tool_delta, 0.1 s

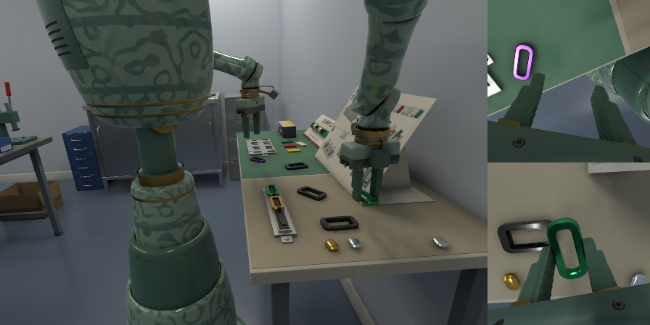R 260 284 565, 1 100 0, 98 -1 20, 32. L 18 223 959, 0 100 -1, -59 0 -81, 52. Base. Camera 1156, -2 33 94, 100 5 0

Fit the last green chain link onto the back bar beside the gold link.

R511446500501500504491 L500500500 B500500500
